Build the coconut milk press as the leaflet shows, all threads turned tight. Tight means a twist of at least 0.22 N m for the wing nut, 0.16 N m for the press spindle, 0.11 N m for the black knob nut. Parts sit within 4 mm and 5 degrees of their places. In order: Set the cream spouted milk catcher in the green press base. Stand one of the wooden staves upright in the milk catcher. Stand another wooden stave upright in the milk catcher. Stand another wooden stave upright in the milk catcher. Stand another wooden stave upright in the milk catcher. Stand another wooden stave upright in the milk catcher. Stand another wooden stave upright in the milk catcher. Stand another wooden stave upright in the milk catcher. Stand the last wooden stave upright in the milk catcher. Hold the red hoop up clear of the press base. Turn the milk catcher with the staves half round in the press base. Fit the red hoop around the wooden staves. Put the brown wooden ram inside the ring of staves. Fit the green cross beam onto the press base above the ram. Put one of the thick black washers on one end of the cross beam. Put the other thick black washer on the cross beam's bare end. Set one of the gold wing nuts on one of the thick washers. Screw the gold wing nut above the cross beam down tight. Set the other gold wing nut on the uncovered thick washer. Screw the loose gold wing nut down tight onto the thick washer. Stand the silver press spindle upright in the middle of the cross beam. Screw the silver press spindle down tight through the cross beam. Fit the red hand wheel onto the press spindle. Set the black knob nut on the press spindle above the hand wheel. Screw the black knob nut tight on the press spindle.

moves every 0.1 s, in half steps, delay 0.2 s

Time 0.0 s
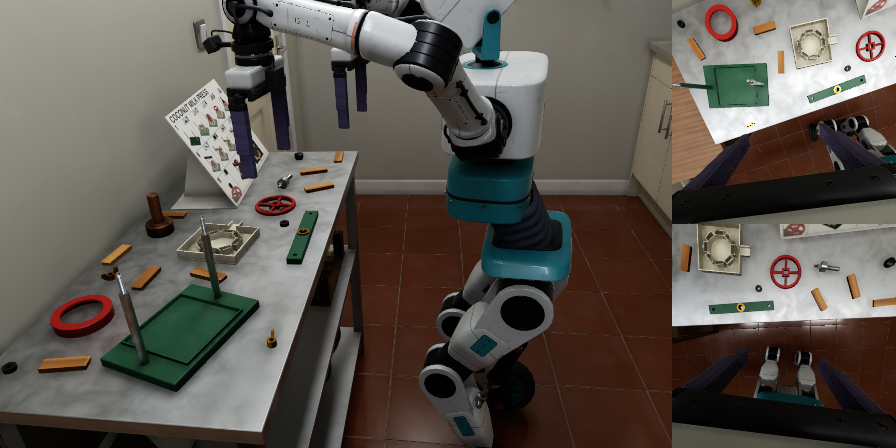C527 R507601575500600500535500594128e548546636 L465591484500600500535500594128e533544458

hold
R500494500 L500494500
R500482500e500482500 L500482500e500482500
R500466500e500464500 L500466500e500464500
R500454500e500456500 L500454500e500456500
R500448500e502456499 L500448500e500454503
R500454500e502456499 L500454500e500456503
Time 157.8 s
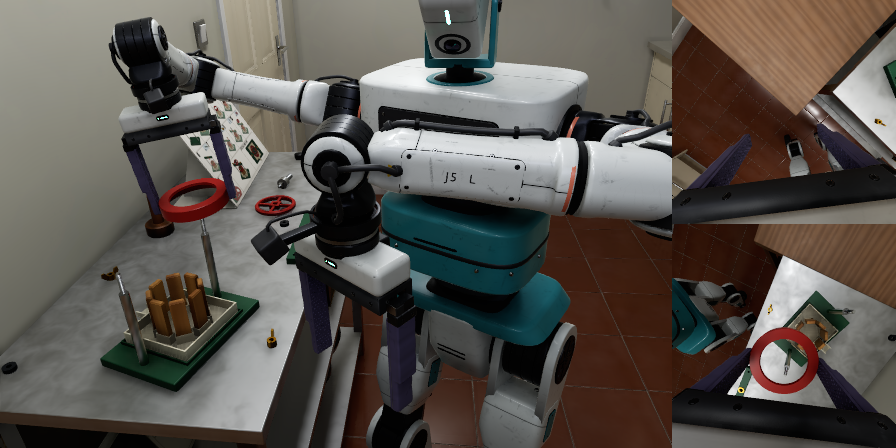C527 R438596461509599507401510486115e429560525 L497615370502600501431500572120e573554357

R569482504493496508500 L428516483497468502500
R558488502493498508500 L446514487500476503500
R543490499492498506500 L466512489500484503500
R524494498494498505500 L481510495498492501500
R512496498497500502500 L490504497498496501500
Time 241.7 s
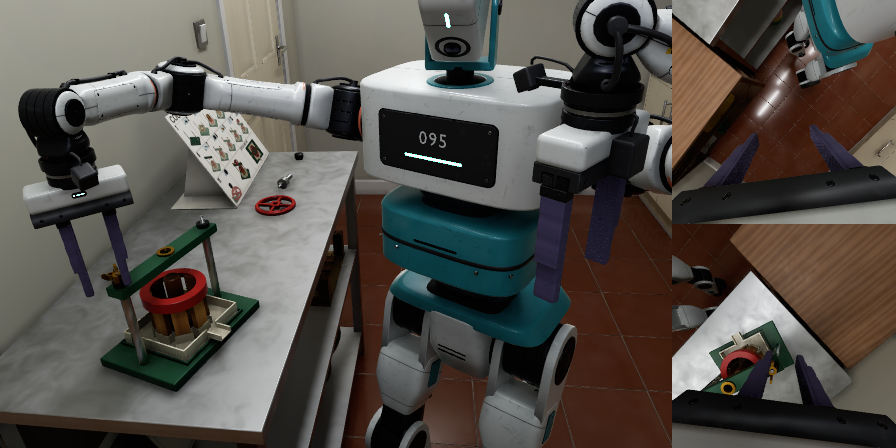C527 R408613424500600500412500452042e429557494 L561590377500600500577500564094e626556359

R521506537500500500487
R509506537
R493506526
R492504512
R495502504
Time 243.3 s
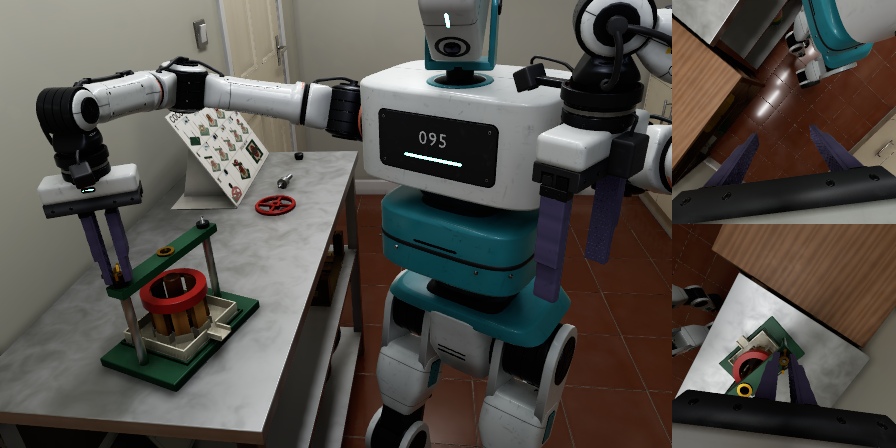C527 R409615431500600500400500495016e428557503 L561590377500600500577500564094e626556359

R499500498500600500500
R499500498500566500500
R499500498500528500500
R499500498500510500500
R499500498500506500500
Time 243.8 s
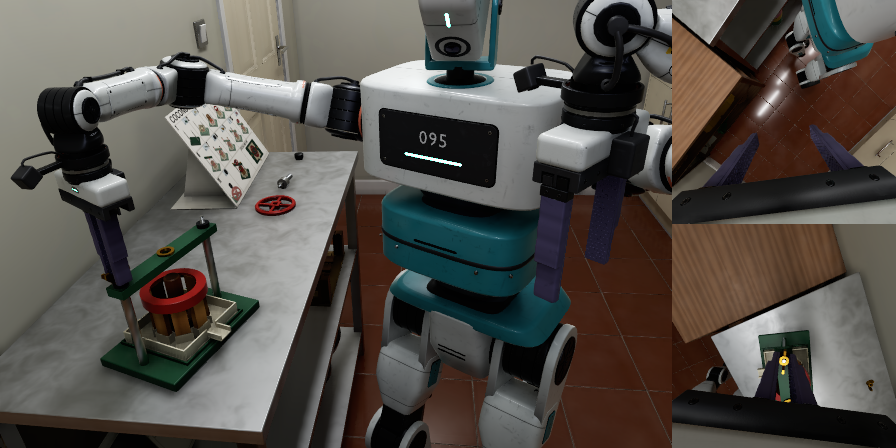C527 R409615431500600500428500569016e428556503 L561590377500600500577500564094e626556359

R499500498500506500500
R499500498500508500500
R499500498500520500500
R499500498500534500500
R499500498500540500500
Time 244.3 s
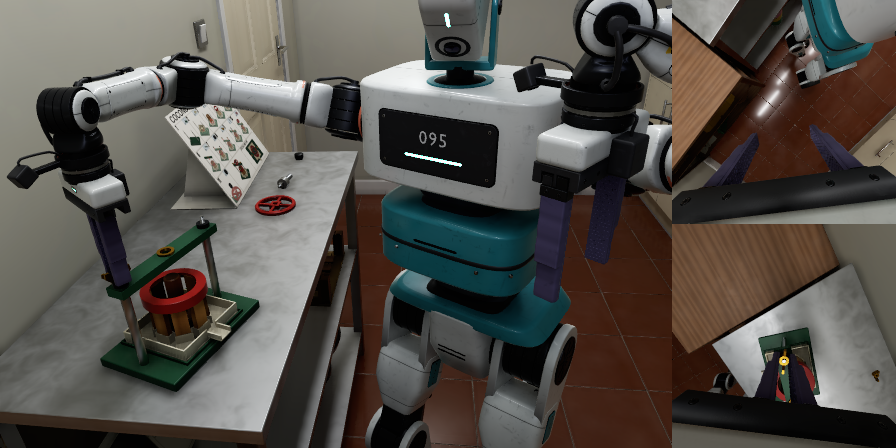C527 R409615431500600500433500574016e428556503 L561590377500600500577500564094e626556359

R499500498500538500500e503490500
R500500500500530500500
R500500500500520500500
R500500500500514500500
R500500500500514500500
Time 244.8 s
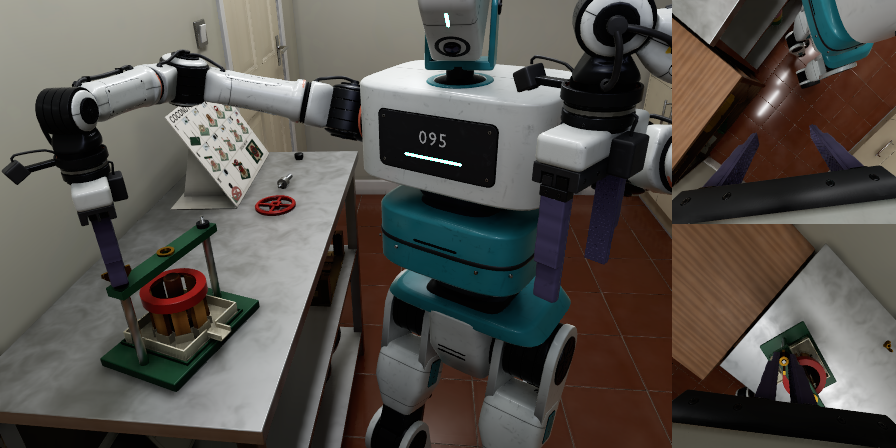C527 R409615431500600500462500592016e429555503 L560590377500600500577500564094e626556359

R500500500500514500500
R500500500500512500500
R500500500500512500500
R500500500500514500500
R500500500500514500500
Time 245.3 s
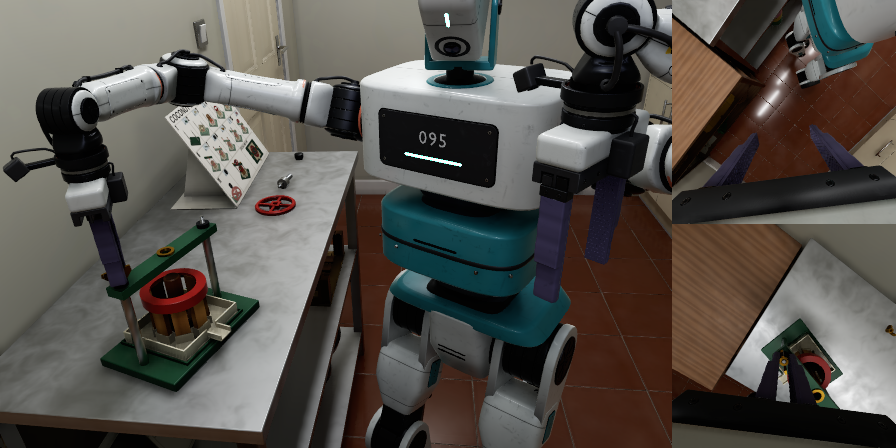C527 R409615431500600500474500597016e429555503 L561590377500600500577500564094e626556359

R500500500500514500500
R500500500500514500500
R500500500500516500500
R500500500500516500500
R500500500500514500500
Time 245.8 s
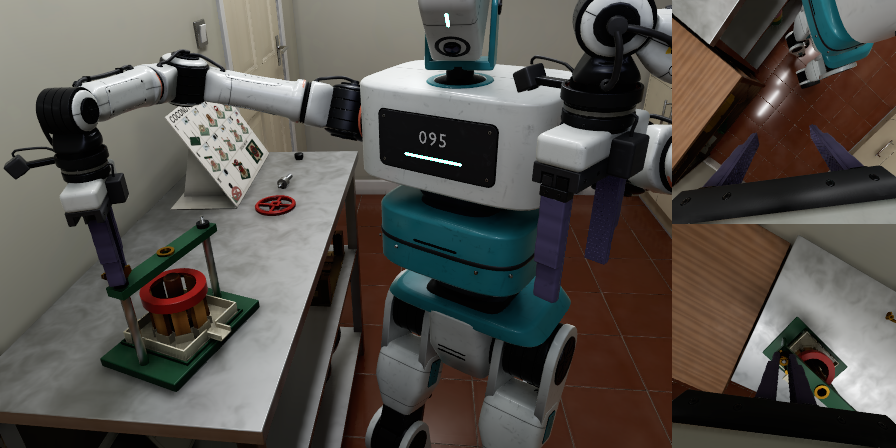C527 R409615431500600500485500599015e429555503 L561590377500600500577500564094e626556359

R500500500500514500500
R500500500500516500500
R500500500500516500500
R500500500500516500500
R500500500500500500500
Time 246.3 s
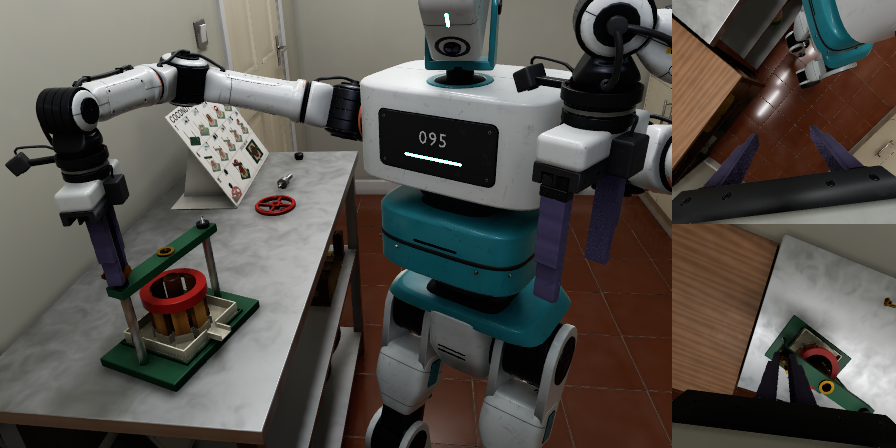C527 R409615431500600500498500600015e429555503 L561590377500600500577500564094e626556359

hold
hold
hold
hold
R500500500500510500500
R500500500500522500500
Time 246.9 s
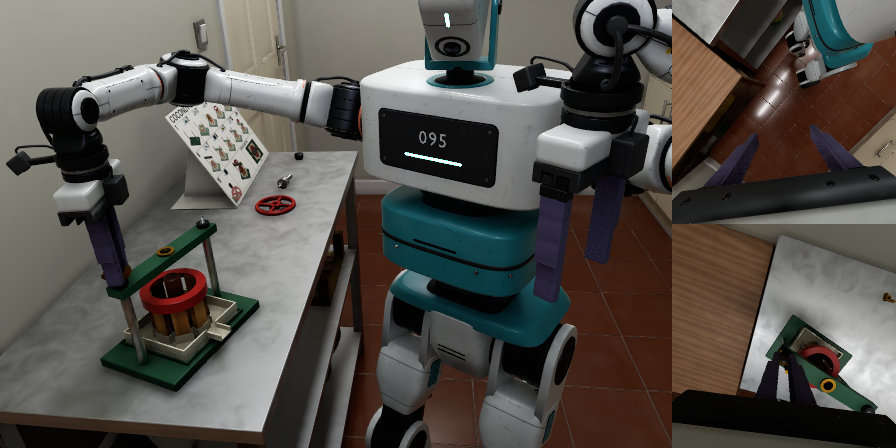C527 R409615431500600500502500600015e429555503 L561590377500600500577500564094e626556359

R500500500500528500500
R500500500500528500500
R500500500500518500500
R500500500500508500500
hold
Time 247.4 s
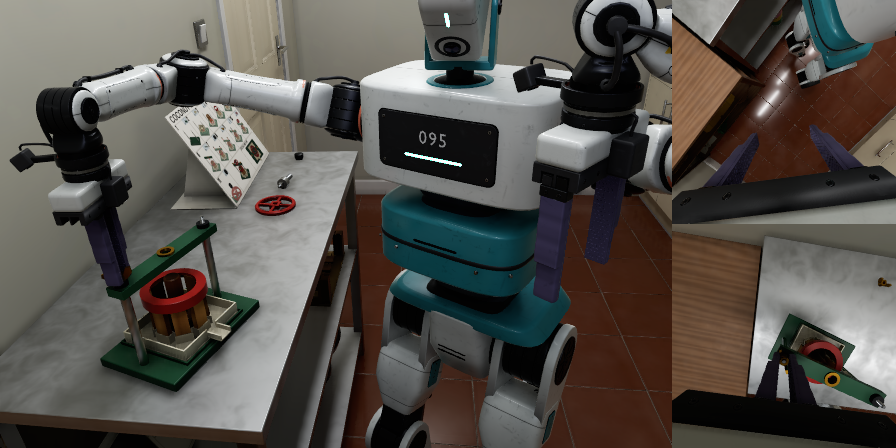C527 R409615431500600500518500598015e429555503 L560590377500600500577500564094e626556359

hold
R500500500500504500535
hold
hold
hold
hold
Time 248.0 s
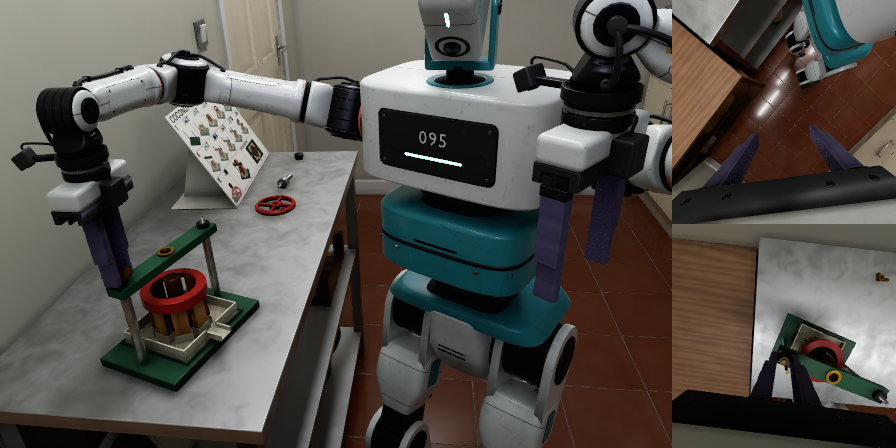C527 R409615431500600500521500598034e429555503 L560590377500600500577500564094e626556359

hold
R500496500
R500492500
R500482500
R500472500
R500466503500498500500
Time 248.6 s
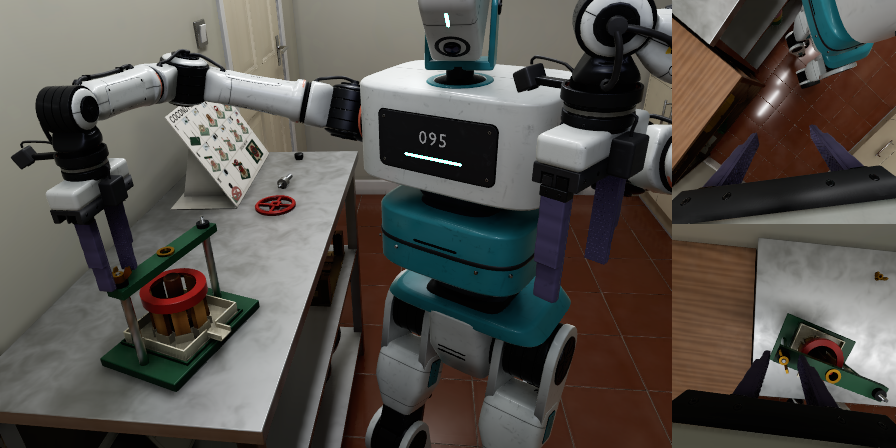C527 R409614431500600500522500598051e429555503 L560590377500600500577500564094e626556359

R497464510500496500500
R492468519502492499500
R485478532500488497500e503490520
R479496547500484497500
R472512561500478497500
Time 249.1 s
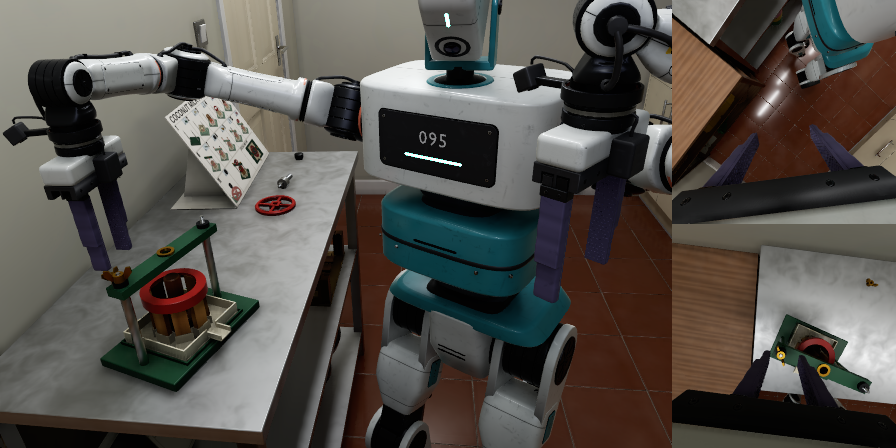C527 R408605434501600500517500599051e430551505 L561590377500600500577500564094e626556359

R465532571500474497496
R458550582500470497500
R452560587502468499494
R449560590500468500500
R449558590500468500500e508526555
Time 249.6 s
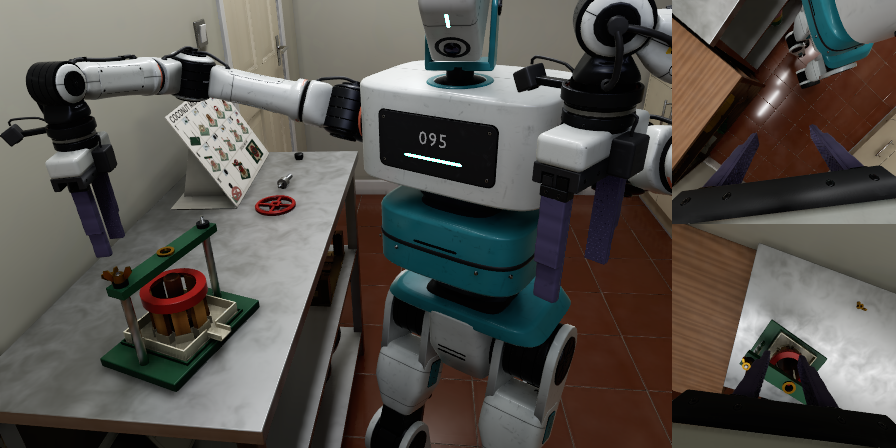C527 R399611451503600500496500600051e429557517 L561590377500600500577500564094e626556359

R446556589500468500500
R444554590498468501497
R444558590498470501500
R445558588500472503500
R446560586500474503500
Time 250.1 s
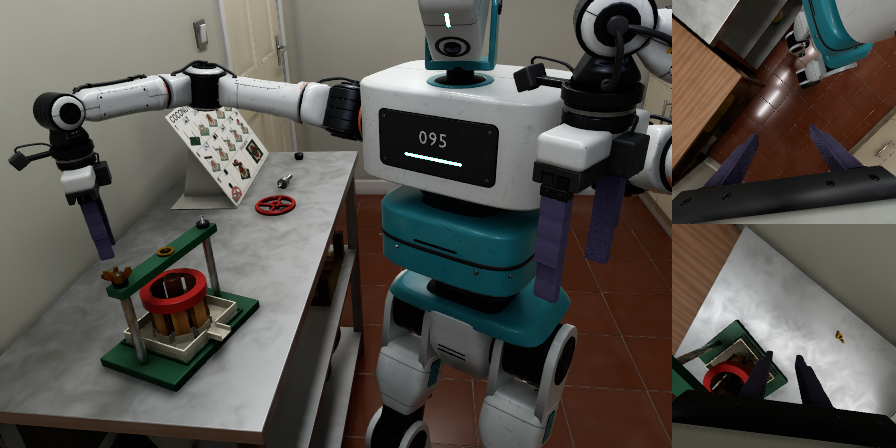C527 R383629479504600500463501593042e432568534 L561590377500600500577500564094e626556359

R449560584500478503500
R455556575500482503500
R462548561501486504500
R470540549501490504500
R479532537500494503500
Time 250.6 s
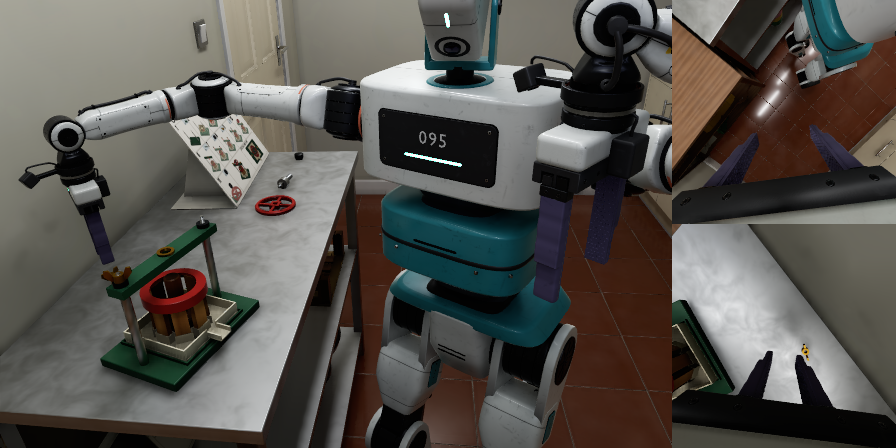C527 R369645501502600500444501583042e433573538 L560590377500600500577500564094e626556359

R484522525500496503500
R491512515
hold
hold
hold
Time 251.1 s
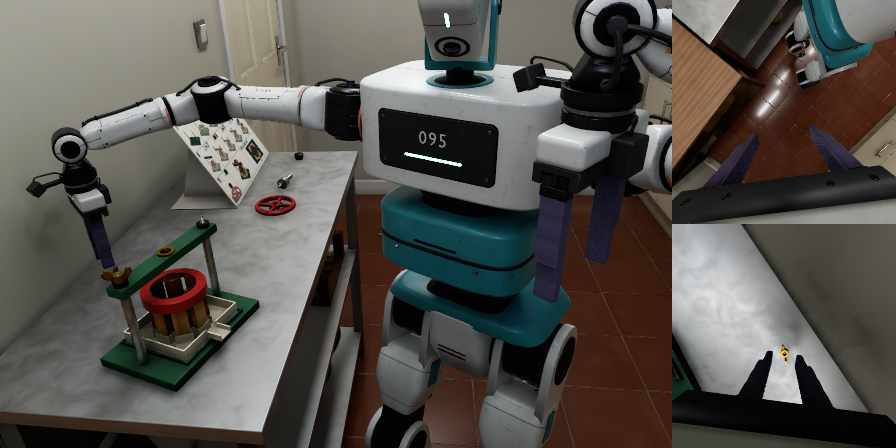C527 R365652509500600500440500580042e433574539 L560590377500600500577500564094e626556359

hold
R500508500
R500518500
R500528500
R500536500e499500496
R502534499
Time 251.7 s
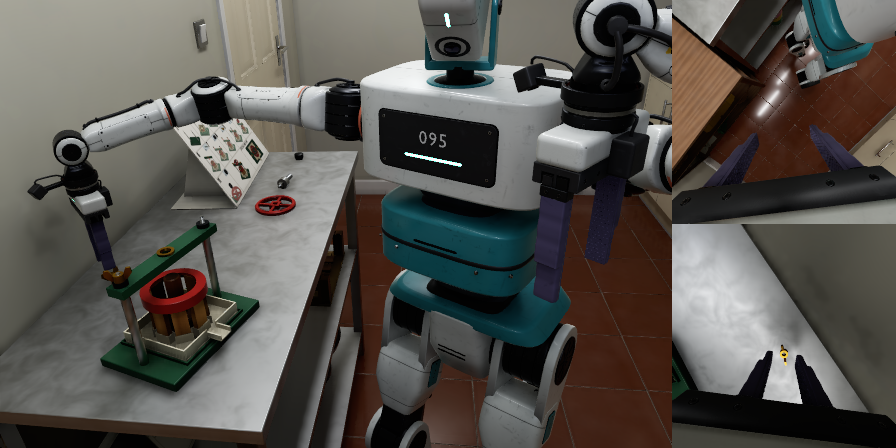C527 R365654509500600500441500580042e433575538 L561590377500600500577500564094e626556359

R500530500
R500520500
R500510500
R500504500
hold
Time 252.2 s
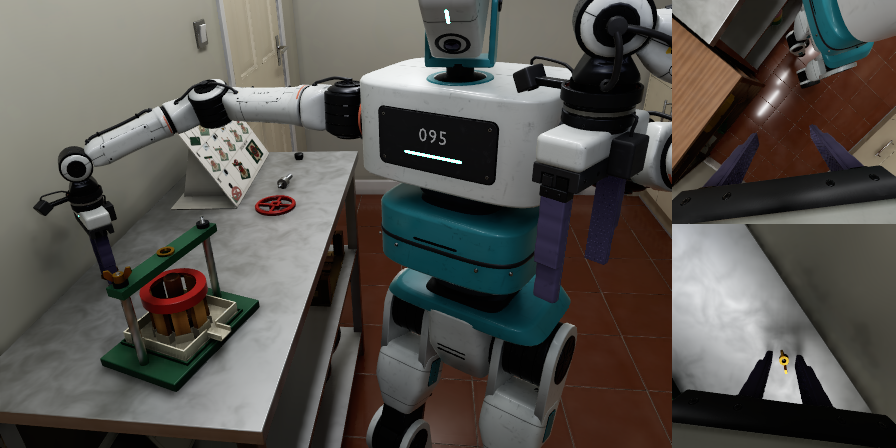C527 R365662509500600500441500580042e432576537 L560590377500600500577500564094e626555359

hold
R500500500500502500466
hold
hold
hold
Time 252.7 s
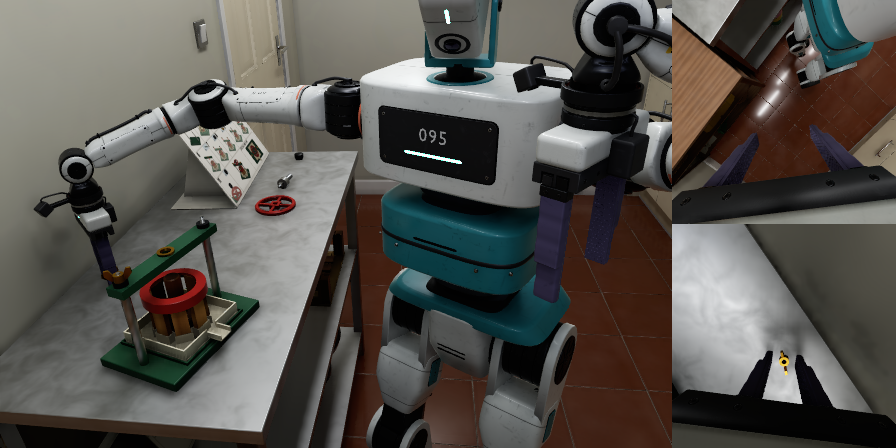C527 R365662509500600500441500581042e432576536 L561590377500600500577500564094e626555359

hold
hold
hold
hold
hold
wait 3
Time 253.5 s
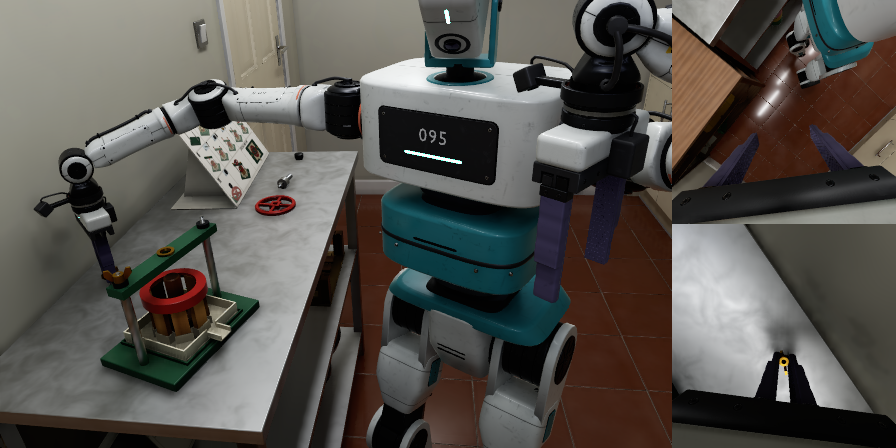C527 R365662509500600500441500581015e432576536 L560590377500600500577500564094e626555359

R502494499498498501500
R504486499
R512474496501496502500
R523464490501492502500
R533452484500488503500
R545440479498484501500
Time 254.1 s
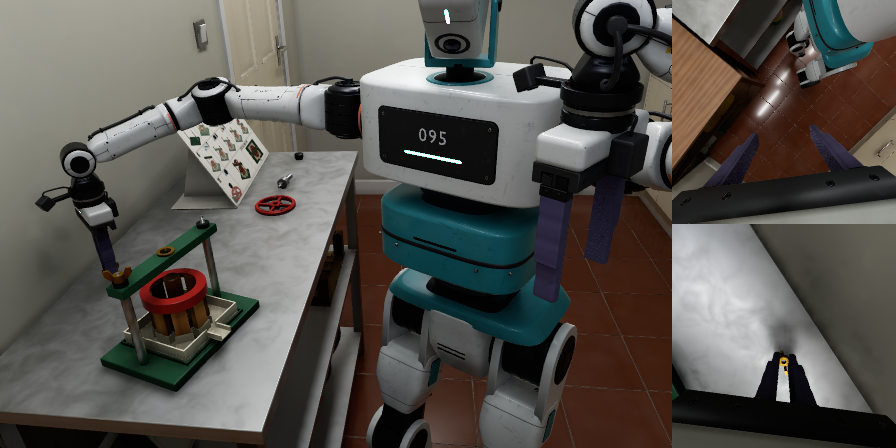C527 R367658508499600500439499579015e433575539 L560590377500600500577500564094e626555359

R558430470500476500500
R564424459501470502500
R570422450501466502500
R574424441502462499500
R573426434502460499500
